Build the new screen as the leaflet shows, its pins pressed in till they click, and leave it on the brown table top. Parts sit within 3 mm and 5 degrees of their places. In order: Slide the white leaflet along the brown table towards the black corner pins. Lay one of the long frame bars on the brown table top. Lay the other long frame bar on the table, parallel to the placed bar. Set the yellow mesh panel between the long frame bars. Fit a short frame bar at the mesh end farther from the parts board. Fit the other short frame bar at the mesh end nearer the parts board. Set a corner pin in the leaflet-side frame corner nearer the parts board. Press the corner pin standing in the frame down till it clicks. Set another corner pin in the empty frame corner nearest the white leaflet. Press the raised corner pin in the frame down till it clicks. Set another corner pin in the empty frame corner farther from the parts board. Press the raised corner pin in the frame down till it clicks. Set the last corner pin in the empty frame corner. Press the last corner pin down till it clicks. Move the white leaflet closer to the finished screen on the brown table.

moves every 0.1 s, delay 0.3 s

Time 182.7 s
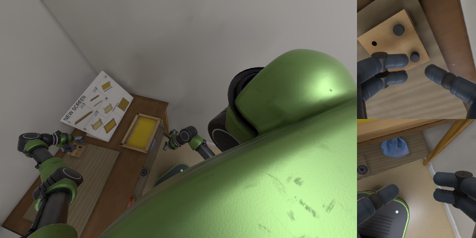C562 R484693317463582544553480582040t500471630i512528630m488528631e570640241 L332697305497600498572503569019t500518629i512482630m488482630e393625248 E463562

hold
L502506499499500500500
L502513499
L502519499499499500500
L501518499
L501513499
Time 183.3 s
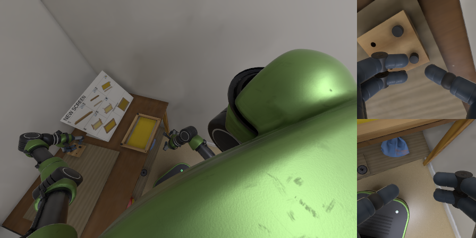C562 R484693317463582544553480582040t500471630i512528630m488528631e570640241 L332699305497600497572504569019t500518629i512482630m488482630e392624249 E463562

hold
hold
L501500500
hold
hold
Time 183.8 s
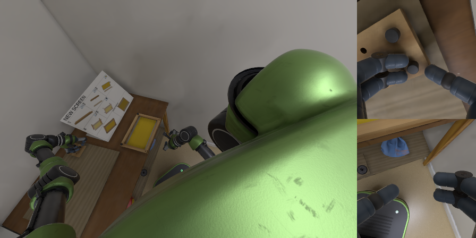C562 R484693317463582544553480582040t500471630i512528630m488528631e570640241 L332704305497600497572504570019t500518629i512482630m488482630e391622250 E463562

Lt500501501
hold
Lt500496501i500504500m500505500
hold
L501500499t500495500i500504500m500505500
Lt500495500i500504500m500505500
Lt500495500i500504500m500505500
Lt500496500i500504500m500505500
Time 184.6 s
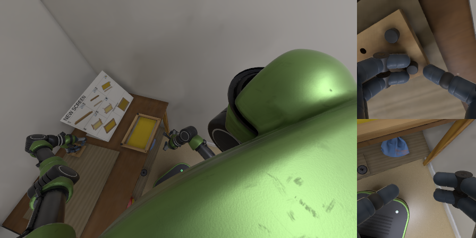C562 R484693317463582544553480582040t500471630i512528630m488528631e570640241 L332704305497600497572504570013t500515629i512485630m488486630e391622250 E463562

Lt500501500i500500501m500501500
Lt500499499i500501499m500501499
L501498499t500498498m500501498
L501494499t500497499i500502499m500502499
L501487499m500502499
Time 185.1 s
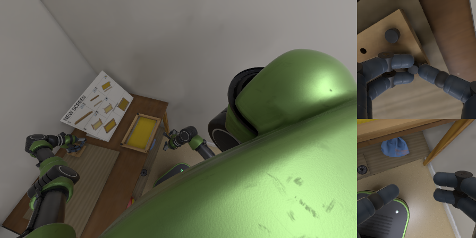C562 R484693317463582544553480582040t500471630i512528630m488528631e570640241 L332704305497600497572504570004t500511629i512489631m488490631e391622250 E463562

L501480500
L506475499501500501500
L516473498504500502500
L530475496508501504500
L544479494511501507500
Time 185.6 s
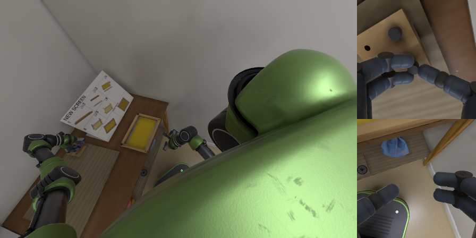C562 R484693317463582544553480582040t500471630i512528630m488528631e570640241 L332701305497600497572504570004t500510629i512489631m488490631e392624249 E463562

L555483493514501509500
L561486492515500509500
L564488492517500509500
L566489493517500509500
L568491494517501509500
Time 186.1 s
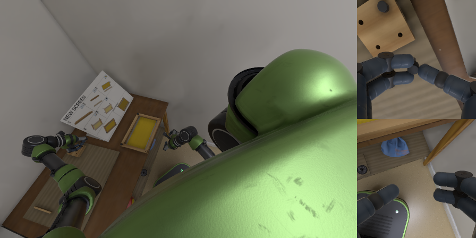C562 R484693317463582544553480582040t500471630i512528630m488528631e570640241 L345691304490599509572501569004t500510629i512489631m488490631e409640239 E463562

L568491497516501508500
L568493500515501506500
L568493503514501504500
L567495506512501501500
L566495510511502499500
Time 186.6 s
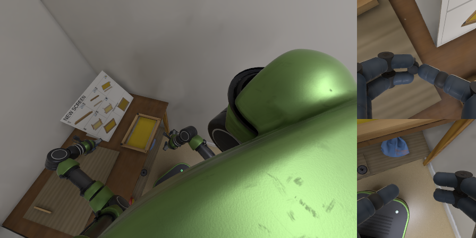C562 R484693317463582544553480582040t500471630i512528630m488528631e570640241 L371687302477592532573495568004t500510629i512489631m488490631e439653221 E463562

L565496514509502497500
L564497517508503495500
L562498521506503493500
L561500524504503492500
L560501528502503491500
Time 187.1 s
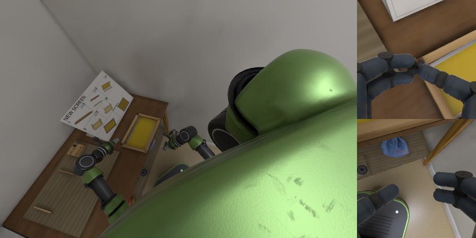C562 R484693317463582544553480582040t500471630i512528630m488528631e570641241 L399684306475585547574485566004t500510629i512489631m488490631e456654205 E463562

L559502531500503491500
L556502535497502492500
L554504538494502493500
L551504543490501494500
L547506547486501494500i500503498
